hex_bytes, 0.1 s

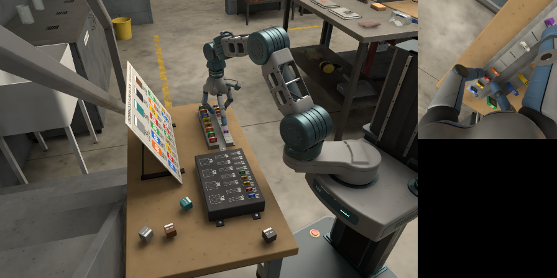R 3 708 1098, 0 100 0, -98 0 -19, 22, tips 0 -20 158, 124 0 138, 0 21 157, -124 0 138. Base. Camera 745, -3 62 79, 100 5 0

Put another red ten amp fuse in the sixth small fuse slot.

800800800800800800E888008008008008008008007EE7FA800800800800800800
